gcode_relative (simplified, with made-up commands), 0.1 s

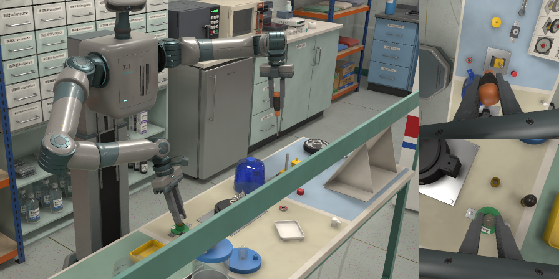R 542 -209 50, 33 8 -94, 24 -97 0, 24. L 548 367 318, 10 2 -100, 93 35 10, 29. Base. Camera 1623 -1442 1020, -57 73 -38, 78 63 3

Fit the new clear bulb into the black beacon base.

T1 G91 G1 X-0.3 Y0.7 Z8.2 A0.0 B0.0 C0.0 S16.8
T2 G91 G1 X0.0 Y0.0 Z0.0 A0.0 B0.0 C0.0 S19.1
